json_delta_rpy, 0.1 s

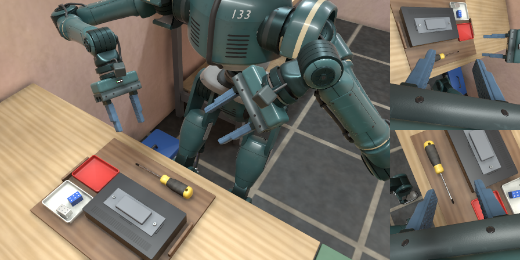R 395 -89 199, 26 52 -81, 96 -22 17, 56. L 394 169 339, 37 -63 -69, -43 -77 47, 56. Base. Camera 781 375 773, -58 -39 -72, -56 83 0

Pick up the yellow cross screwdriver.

{"right": {"position": {"x": -0.6, "y": 17.5, "z": -16.4}, "rotation": {"roll": -1.9, "pitch": 2.1, "yaw": 2.1}}, "left": {"position": {"x": -0.2, "y": -5.0, "z": -3.3}, "rotation": {"roll": -1.6, "pitch": 3.5, "yaw": 0.5}}}
